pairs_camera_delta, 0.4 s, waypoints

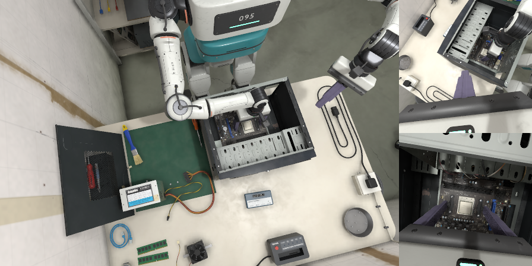R 228 -36 1090, 5 36 93, -97 24 -4, 112. L 440 -108 842, -27 52 81, -76 -63 15, 0. Base. Camera 1802, -1 -22 -97

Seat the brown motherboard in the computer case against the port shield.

R: position x=-1 y=-2 z=+4 rotation rx=-2.8 ry=+0.2 rz=-0.4 grip=-9 | L: position x=+0 y=-1 z=+0 rotation rx=+0.0 ry=+0.0 rz=-0.2 grip=+1 | base forward=+0 left=+0 turn_left=+0.0
